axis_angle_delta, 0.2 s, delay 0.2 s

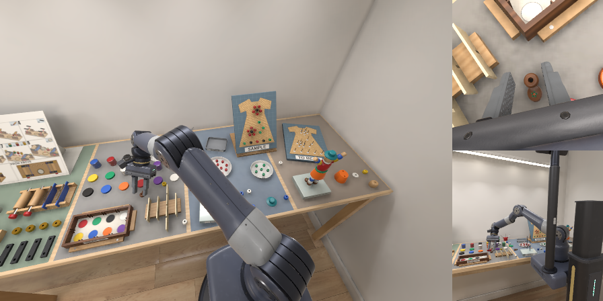R 453 418 36, -56 26 -79, 40 92 1, 37. Base. Camera 19 138 700, 66 -14 -74, -21 -98 0

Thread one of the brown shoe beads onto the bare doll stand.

position: 0.0 0.0 -2.0; gripper: 3.3
base: 0.0 0.0 0.0
